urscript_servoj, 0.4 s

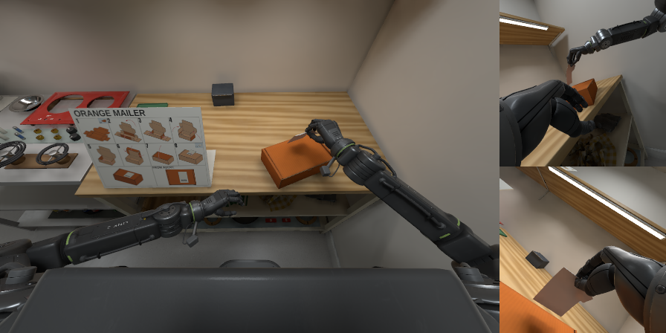R joints 8 58 -25 124 -4 -22 59, 527 -200 1061, 69 29 -67, 61 26 75, 0, tips 13 35 103, 17 44 105, 4 45 104, -10 40 101, -24 42 92. L joints 16 61 -68 128 -27 -3 86, 312 40 929, 7 -65 -75, -61 57 -55, 26, tips 13 -20 104, 17 -58 105, 3 -58 105, -10 -59 102, -23 -61 91. Torso joints 799. Base. Head 0 56. Camera 118 -3 1457, 56 0 -83, 0 -100 0
servoj([0.1482, 1.0069, -0.4404, 2.1679, -0.0625, -0.3820, 1.0226]) # right
rq_move(255) # right
set_thumb([0.013, 0.035, 0.103]) # right
set_index([0.017, 0.044, 0.105]) # right
set_middle([0.004, 0.045, 0.104]) # right
set_ring([-0.010, 0.040, 0.101]) # right
set_little([-0.024, 0.042, 0.092]) # right
servoj([0.2876, 1.0686, -1.1876, 2.2348, -0.4711, -0.0539, 1.5070]) # left
rq_move(174) # left
set_thumb([0.013, -0.020, 0.104]) # left
set_index([0.017, -0.058, 0.105]) # left
set_middle([0.003, -0.058, 0.105]) # left
set_ring([-0.010, -0.059, 0.102]) # left
set_little([-0.023, -0.061, 0.091]) # left
set_torso([0.799])
set_base([0.000, 0.000, 0.0000])
set_head([0.0019, 0.9767])

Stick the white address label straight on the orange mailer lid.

servoj([0.1425, 1.0086, -0.4355, 2.1722, -0.0646, -0.3828, 1.0244]) # right
set_thumb([0.014, 0.042, 0.101]) # right
set_index([0.017, 0.038, 0.102]) # right
set_middle([0.004, 0.043, 0.102]) # right
servoj([0.2847, 1.0692, -1.1872, 2.2384, -0.4727, -0.0567, 1.5056]) # left
set_index([0.018, -0.059, 0.105]) # left
set_middle([0.003, -0.058, 0.106]) # left
set_base([0.001, 0.000, 0.0019])
